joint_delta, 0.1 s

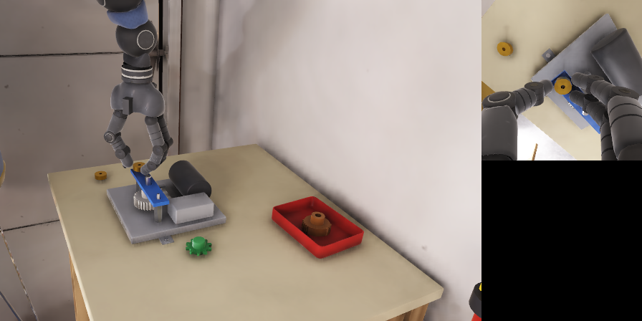R joints 134 15 -116 136 -51 21 -125, 469 23 942, -1 1 -100, 90 -44 -1, 27, tips 0 -25 177, 15 24 178, -15 24 178. Torso joints 558. Camera 486 -861 1371, 21 88 -43, 98 -19 8

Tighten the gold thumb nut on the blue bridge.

R506497493498508503269498t500503500i500498500m500498500
